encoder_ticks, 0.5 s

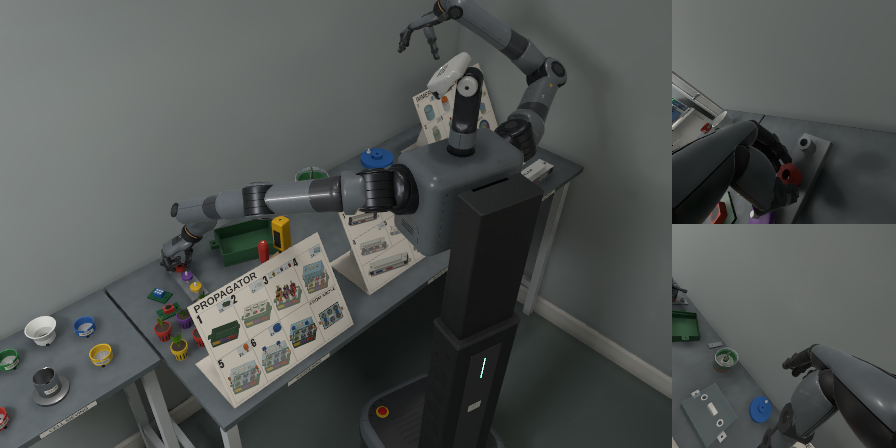R joints 77 78 -32 108 98 -89 22, 552 -209 570, 0 0 -100, 87 50 0, 96, tips 17 -13 122, 29 106 123, 6 107 125, -18 107 121. L joints 53 70 -91 42 -105 40 -103, 556 652 39, 1 0 -100, -31 -95 -1, 25, tips 17 -25 123, 25 -67 125, 6 -66 125, -13 -40 62. Torso joints 794. Base. Camera -930 844 1366, 69 -35 -64, -46 -89 -1
2927,2934,1685,3273,3157,1038,2299,96,17,-13,122,29,106,123,6,107,125,-18,107,121,2656,2841,1007,2521,857,2504,873,25,17,-25,123,25,-67,125,6,-66,125,-13,-40,62,794,0,0,2048

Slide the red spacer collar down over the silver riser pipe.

2927,2933,1685,3272,3157,1038,2299,96,17,-13,122,29,106,124,6,107,125,-18,107,121,2678,2881,1006,2572,848,2526,880,10,17,-34,122,25,-62,124,6,-62,123,-13,-41,57,794,0,0,2048
